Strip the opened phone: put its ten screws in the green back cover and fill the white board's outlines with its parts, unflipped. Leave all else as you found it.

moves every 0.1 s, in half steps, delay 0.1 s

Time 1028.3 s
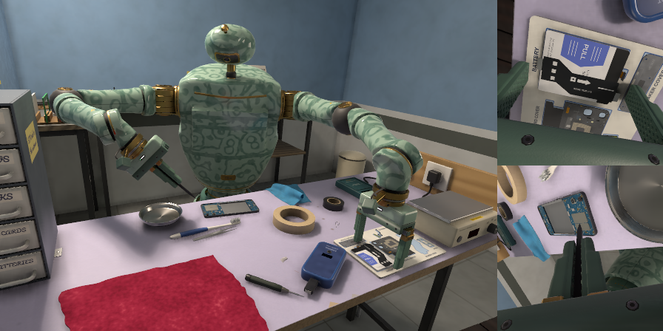C520 R456582434571570510431572491005e365539478 L576602393500600500454500589100e574538465

hold
L500500500
L500502500
L500504500
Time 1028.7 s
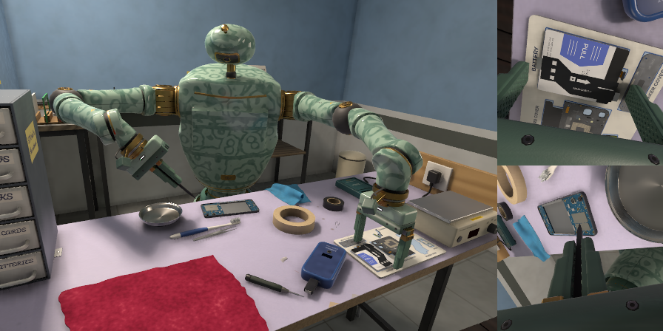C520 R456582434571570510431572491005e365539478 L576602393500600500454500589100e575538465

L501504501
L500506503
L499506501
L500504500
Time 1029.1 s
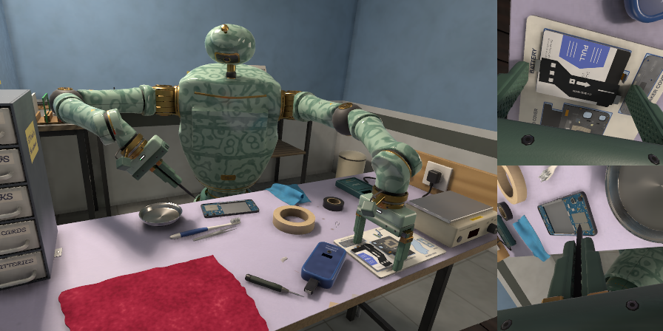C520 R456582434571570510431572491005e365539478 L577604393500600500454500589099e575539465

L500498500
hold
hold
hold
